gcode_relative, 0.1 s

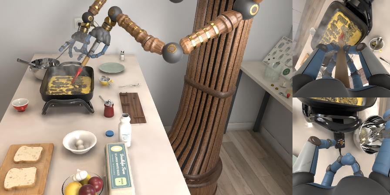R 577 -682 138, 46 10 -88, 20 -98 0, 55, tips 0 -37 179, 141 0 160, 0 38 178, 26 0 113. L 637 -392 264, 43 -28 -86, -62 -78 -5, 20, tips 0 20 178, 21 1 179, 0 -19 178, -19 0 178. Base. Camera 1450 920 844, -62 -61 -49, -73 68 8

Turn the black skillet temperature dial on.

T1 G91 G1 X0.0 Y0.0 Z0.0 A0.0 B0.0 C0.0 S55.1
T2 G91 G1 X-4.3 Y13.7 Z14.6 A2.1 B3.2 C0.5 S5.3
